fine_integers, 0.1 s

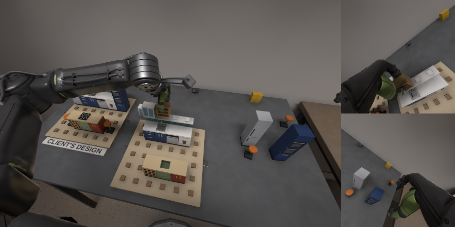R 462 -390 298, 1 1 -100, 100 0 1, 74, tips 15 2 124, 24 91 126, 7 91 125, -10 40 66, -21 39 59. L 481 123 198, -1 1 -100, -100 -3 1, 25, tips 15 -25 124, 24 -65 125, 6 -64 125, -10 -43 56, -22 -41 51. Base. Head 12 47. Camera 101 15 576, 66 14 -73, 21 -98 0
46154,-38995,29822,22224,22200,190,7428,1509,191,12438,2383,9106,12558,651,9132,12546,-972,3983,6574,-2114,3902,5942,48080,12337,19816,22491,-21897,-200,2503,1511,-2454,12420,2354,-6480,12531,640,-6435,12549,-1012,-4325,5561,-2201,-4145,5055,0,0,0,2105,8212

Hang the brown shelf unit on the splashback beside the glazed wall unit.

46162,-38996,29828,22225,22200,177,7436,1524,237,12432,2381,9124,12556,648,9150,12548,-975,3987,6589,-2091,3909,5901,48159,12689,19672,22300,-22092,-220,1054,1657,-4045,12024,2266,-5824,12361,597,-5578,12236,-1025,-4351,5548,-2168,-4143,5049,1,-5,-2,2101,8211
